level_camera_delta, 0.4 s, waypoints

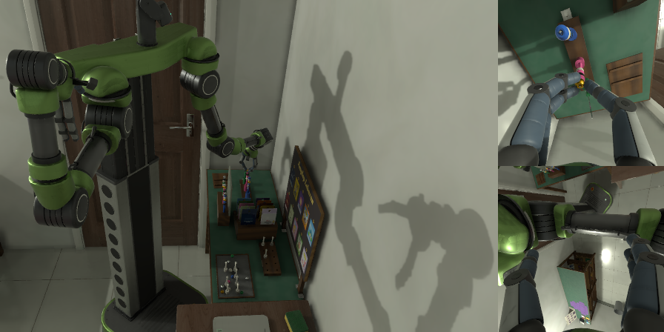R -393 497 909, 1 90 43, 8 42 -90, 126, tips 0 -75 146, 12 74 147, -12 74 147. L 114 1284 1848, -1 100 -3, -96 0 27, 5, tips 0 13 146, 12 -9 147, -12 -10 146. Base. Camera 2165, 5 56 82, 100 -9 0

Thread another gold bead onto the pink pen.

R500500500 L500500499500500500497t500499499i500501500m500502499 B500500500
